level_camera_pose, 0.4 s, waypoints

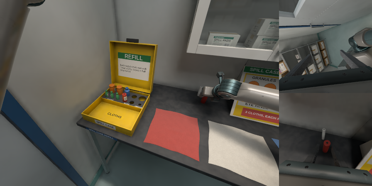R 432 449 574, 20 70 69, 96 0 -28, 52. L -291 -151 -104, -22 73 -64, 37 67 64, 128. Base. Head -2 36. Camera 515, 0 59 81, 100 0 0
R608612394520570569596500472052 L427462224478573436537567564128 B500500500 E500500

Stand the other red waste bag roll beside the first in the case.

R610614399520570569596500471052
